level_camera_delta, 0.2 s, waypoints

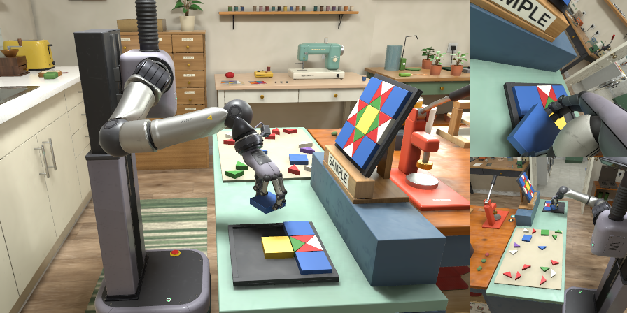R 73 392 758, 1 100 1, 59 0 -81, 53, tips 13 5 105, 19 71 105, 5 71 105, -8 36 46. Base. Camera 1269, 0 36 93, 100 0 0

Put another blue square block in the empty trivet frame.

R478501417499532501485t500511499i500494500m500494499r500500500 B500500500
